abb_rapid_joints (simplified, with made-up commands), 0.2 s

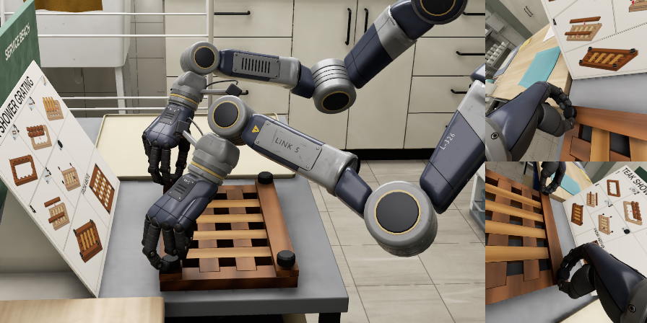R joints 27 46 -42 66 54 -74 -42, 600 -152 931, 0 0 -100, 61 79 0, 23, tips 14 28 124, 24 66 125, 6 66 124, -10 40 61, -21 40 55. L joints 18 48 -59 75 4 -91 72, 600 152 934, 0 0 -100, -81 -59 0, 24, tips 15 -28 124, 23 -67 125, 6 -66 125, -10 -40 62, -21 -40 55. Torso joints 657. Base. Camera 581 1158 1545, -8 -91 -41, -100 8 2
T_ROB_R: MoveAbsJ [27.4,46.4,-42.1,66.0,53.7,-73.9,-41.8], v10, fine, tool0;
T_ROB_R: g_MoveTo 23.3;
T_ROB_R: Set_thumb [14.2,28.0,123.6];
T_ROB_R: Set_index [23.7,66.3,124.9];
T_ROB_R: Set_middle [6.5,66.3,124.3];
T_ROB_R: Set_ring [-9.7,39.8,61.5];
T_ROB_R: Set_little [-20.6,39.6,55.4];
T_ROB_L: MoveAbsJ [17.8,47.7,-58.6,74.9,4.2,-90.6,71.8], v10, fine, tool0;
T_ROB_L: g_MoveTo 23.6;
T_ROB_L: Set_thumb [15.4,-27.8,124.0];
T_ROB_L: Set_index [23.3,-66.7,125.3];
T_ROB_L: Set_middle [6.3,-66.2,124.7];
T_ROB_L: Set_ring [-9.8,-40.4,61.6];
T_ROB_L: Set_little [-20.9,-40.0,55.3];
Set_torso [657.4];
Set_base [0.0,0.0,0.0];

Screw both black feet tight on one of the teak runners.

T_ROB_R: MoveAbsJ [27.2,39.9,-43.1,77.0,33.5,-70.1,-10.3], v300, fine, tool0;
T_ROB_R: g_MoveTo 8.2;
T_ROB_R: Set_thumb [15.8,37.2,121.1];
T_ROB_R: Set_index [23.5,62.2,123.8];
T_ROB_R: Set_middle [6.4,62.0,123.1];
T_ROB_R: Set_ring [-9.7,39.8,59.4];
T_ROB_R: Set_little [-20.6,39.6,53.4];
T_ROB_L: MoveAbsJ [28.7,46.0,-63.3,81.3,14.3,-76.3,46.5], v300, fine, tool0;
T_ROB_L: g_MoveTo 8.3;
T_ROB_L: Set_thumb [15.4,-33.8,122.1];
T_ROB_L: Set_index [22.7,-62.9,124.4];
T_ROB_L: Set_middle [6.3,-63.5,123.8];
T_ROB_L: Set_ring [-9.8,-40.4,58.6];
T_ROB_L: Set_little [-20.9,-39.5,54.1];
